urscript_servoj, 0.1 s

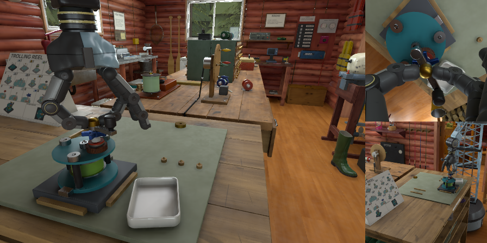R joints -25 78 -38 79 58 44 102, 817 20 1057, -1 -1 -100, -72 -69 1, 16, tips 0 -21 157, 30 97 175, 0 18 159, -30 97 175. Torso joints 937. Camera 551 377 1223, 21 -91 -35, -97 -23 1
servoj([-0.4317, 1.3568, -0.6592, 1.3754, 1.0160, 0.7746, 1.7835])
rq_move(229)
set_thumb([0.000, -0.021, 0.157])
set_index([0.030, 0.097, 0.175])
set_middle([0.000, 0.018, 0.159])
set_ring([-0.030, 0.097, 0.175])
set_torso([0.937])

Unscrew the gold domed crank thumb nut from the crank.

servoj([-0.4306, 1.3511, -0.6562, 1.3833, 1.0210, 0.7696, 1.7784])
rq_move(254)
set_thumb([0.000, -0.005, 0.148])
set_index([0.030, 0.094, 0.177])
set_middle([0.000, -0.007, 0.143])
set_ring([-0.030, 0.094, 0.177])
